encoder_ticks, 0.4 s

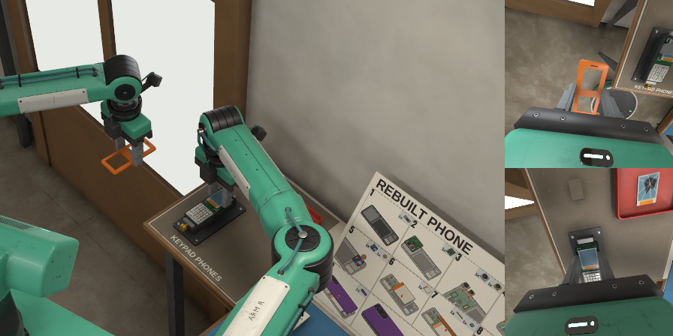R joints 89 3 -96 58 -88 84 -108, 704 37 55, -1 0 -100, -29 -96 0, 33. L joints 90 40 -87 88 89 -93 30, 659 235 120, 0 0 -100, -29 -96 0, 48. Torso joints 597. Camera -308 -538 1423, 60 30 -74, 49 -87 5
3056,2085,959,2708,1047,3006,815,33,3067,2505,1059,3046,3063,994,2395,48,597

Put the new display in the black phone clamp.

3053,2084,957,2706,1045,3004,818,0,3067,2505,1059,3046,3063,994,2395,39,597
